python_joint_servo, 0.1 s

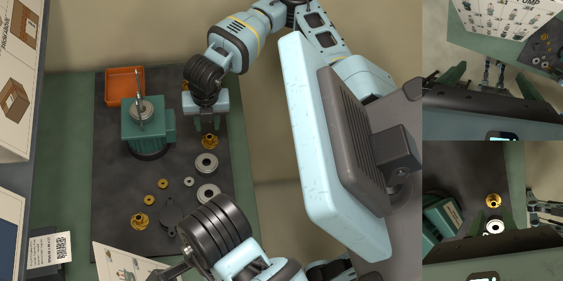R joints -14 88 43 128 -92 91 -44, 356 -425 91, 0 -1 -100, -99 16 0, 35. L joints 161 23 -86 78 127 -115 65, 442 121 460, 0 0 -100, 0 -100 0, 110. Torso joints 375. Base. Camera 488 421 1337, -9 -54 -84, -98 22 -4
right.servo_j([-0.247, 1.544, 0.747, 2.240, -1.599, 1.580, -0.761])
right.gripper.move(0.035)
left.servo_j([2.814, 0.403, -1.506, 1.360, 2.209, -2.015, 1.131])
left.gripper.move(0.110)
torso.move(0.375)
base.move(0.000, 0.000, 0.000)

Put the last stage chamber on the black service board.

right.servo_j([-0.145, 1.624, 0.818, 2.184, -1.462, 1.705, -0.758])
right.gripper.move(0.075)
